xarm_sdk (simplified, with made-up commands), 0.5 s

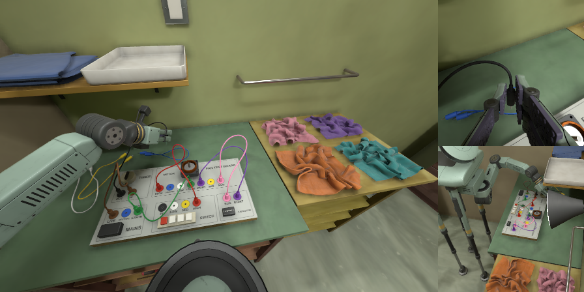R 713 112 152, 68 -35 -64, -46 -89 -1, 13. Base. Camera 237 -15 513, 72 -13 -69, -18 -98 0
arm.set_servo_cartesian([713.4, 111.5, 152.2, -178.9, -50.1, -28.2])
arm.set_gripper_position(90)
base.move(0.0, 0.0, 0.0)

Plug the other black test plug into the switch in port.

arm.set_servo_cartesian([689.3, 88.1, 168.9, -180.0, -50.0, -27.1])
arm.set_gripper_position(80)
base.move(0.0, -0.1, 0.0)
